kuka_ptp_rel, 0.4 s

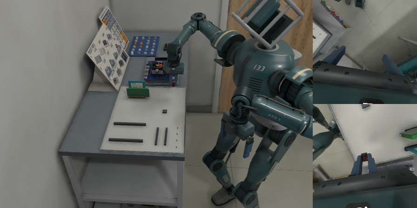R joints 74 104 -82 136 -93 82 -19, 261 -392 955, 1 0 -100, 78 -62 0, 17. L joints 106 58 -84 108 105 -105 53, 413 262 1115, 0 0 -100, 0 100 0, 110. Torso joints 413. Base. Camera 1015 811 1916, -37 -70 -62, -87 50 -4

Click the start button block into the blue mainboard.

R: PTP_REL {A1 -0.31, A2 17.37, A3 -3.86, A4 -8.88, A5 3.60, A6 -4.48, A7 -27.99}
R: GRIP(0.0)
